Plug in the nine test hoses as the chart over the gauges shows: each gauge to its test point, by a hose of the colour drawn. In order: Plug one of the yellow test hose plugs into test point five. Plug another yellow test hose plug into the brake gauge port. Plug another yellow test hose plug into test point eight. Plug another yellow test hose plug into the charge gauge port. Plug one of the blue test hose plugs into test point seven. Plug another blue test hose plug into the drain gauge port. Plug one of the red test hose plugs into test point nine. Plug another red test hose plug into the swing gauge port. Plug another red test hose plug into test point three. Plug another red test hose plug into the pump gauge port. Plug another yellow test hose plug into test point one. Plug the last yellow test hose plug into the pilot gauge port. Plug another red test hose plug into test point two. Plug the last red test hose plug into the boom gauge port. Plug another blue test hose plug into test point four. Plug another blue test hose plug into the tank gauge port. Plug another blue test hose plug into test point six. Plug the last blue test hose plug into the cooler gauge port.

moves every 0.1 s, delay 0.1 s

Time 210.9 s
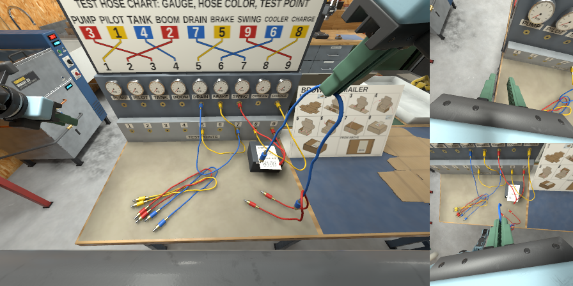C547 R540522303490593536596500528004e616498269 L388569343500582557600500499026e353535244 E500547

hold
hold
hold
hold
hold
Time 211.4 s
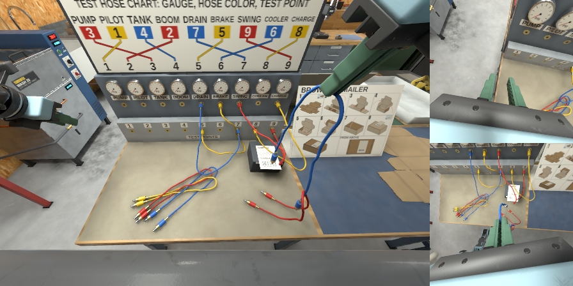C547 R540522303490593535596500528004e616498269 L388569343500582557600500499026e353535244 E500547

hold
hold
hold
hold
hold
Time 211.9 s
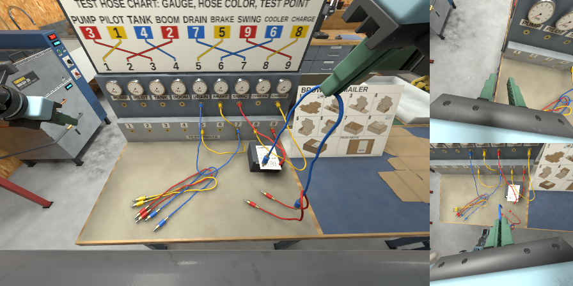C547 R540522303490593536596500528004e616498269 L388569343500582557600500499026e353535244 E500547

hold
hold
hold
hold
hold
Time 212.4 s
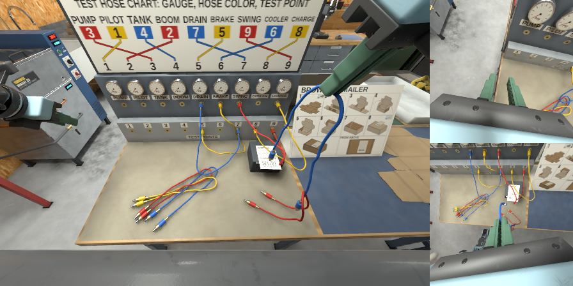C547 R540522303490593536596500528004e616498269 L388569343500582557600500499026e353535244 E500547

hold
hold
hold
hold
hold
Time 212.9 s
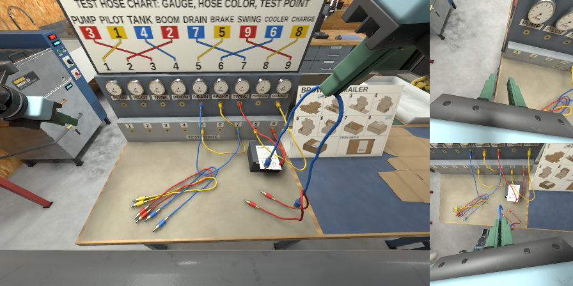C547 R540522303490593536596500528004e616498269 L388569343500582557600500499026e353535244 E500547

hold
hold
hold
hold
hold
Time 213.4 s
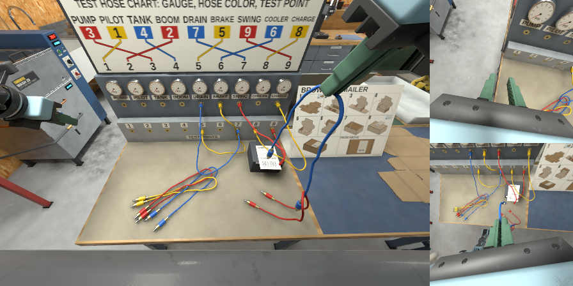C547 R540522303490593536596500528004e616498269 L388569343500582557600500499026e353535244 E500547

hold
hold
hold
hold
hold
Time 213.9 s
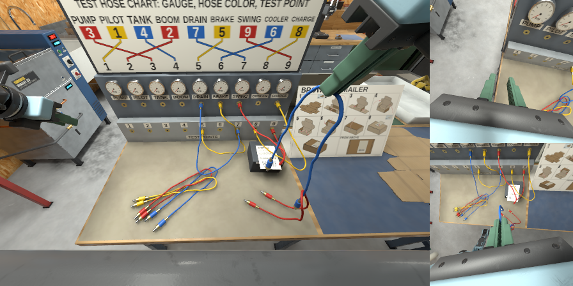C547 R540522303490593536596500528004e616498269 L388569343501582557600500499026e353535244 E500547

hold
hold
hold
hold
hold
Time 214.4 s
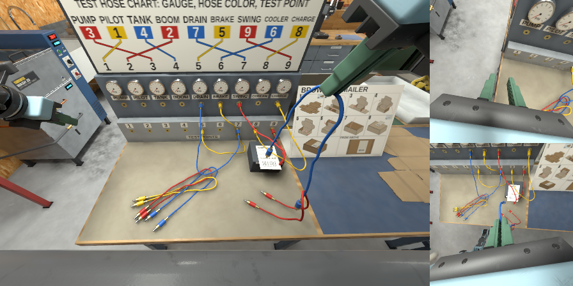C547 R540522303490593535596500528004e616498269 L388569343500582557600500499026e353535244 E500547

hold
hold
R504493501501501500500
R509485502501502500500e502495493
R512479503501503500500e503494491
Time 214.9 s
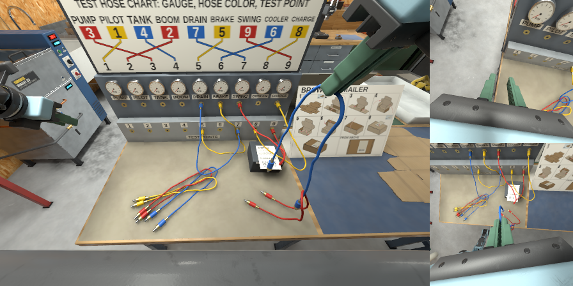C547 R540522303490593536596500527004e616498269 L388569343501582557600500499026e353535244 E500547

R513478504501503500500e502495493
R514477504501503500500e502496494
R514475504501503500500e501495494
R513477504501503500500e500495495
R513477504501503500500e499495496
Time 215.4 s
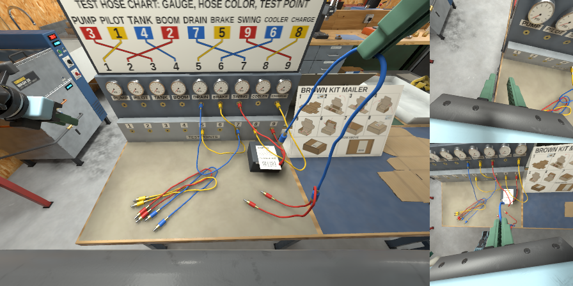C547 R548509305491592538598500522004e617496265 L388569343501582557600500499026e353535244 E500547

R514476504501503500500e498493495
R513478504501503500500
R511480503501503500500
R509484502501502500500
R505491502
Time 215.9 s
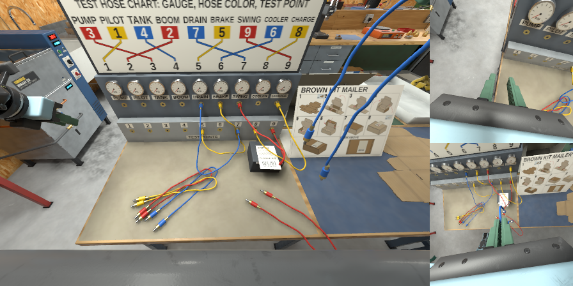C547 R555497307493592540599500517004e616493263 L388569343500582557600500499026e353535244 E500547

R502497501500501500500
R500500500
hold
hold
hold
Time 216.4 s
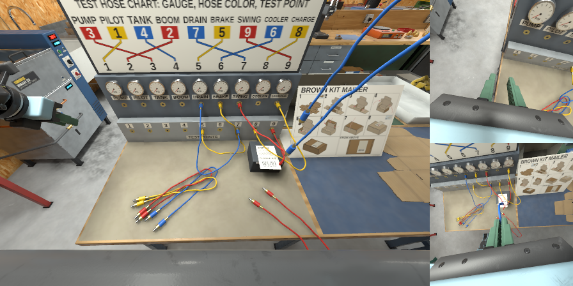C547 R556495307494592540599500515004e616492263 L388569343501582557600500499026e353535244 E500547

hold
hold
hold
hold
hold
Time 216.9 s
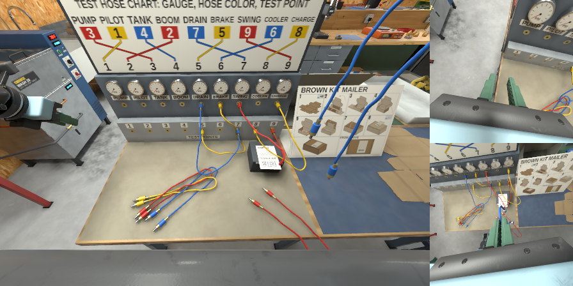C547 R556495307494592540599500515004e616492263 L388569343500582557600500499026e353535244 E500547

hold
hold
hold
hold
hold
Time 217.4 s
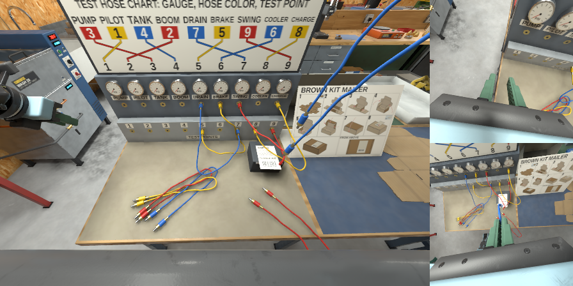C547 R556495307494592540599500515004e616492263 L388569343500582557600500499026e353535244 E500547

hold
hold
hold
hold
hold
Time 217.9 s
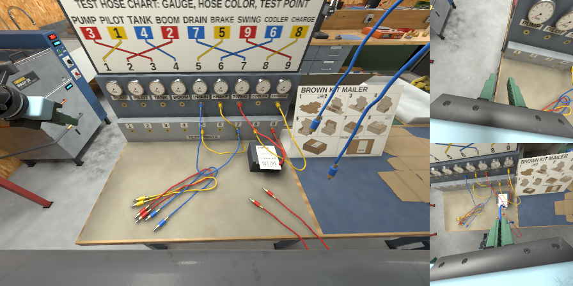C547 R556495307494592540599500515004e616492263 L388569343500582557600500499026e353535244 E500547

hold
hold
hold
hold
hold
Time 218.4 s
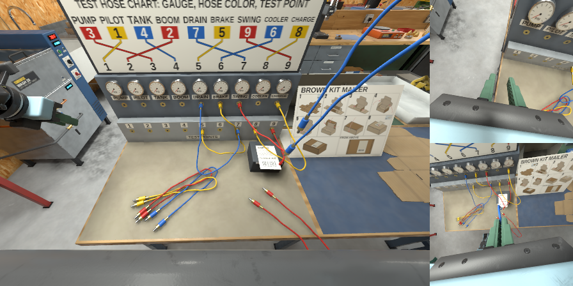C547 R556495307494592540599500515004e616492263 L388569343500582557600500499026e353535244 E500547

hold
hold
hold
hold
hold
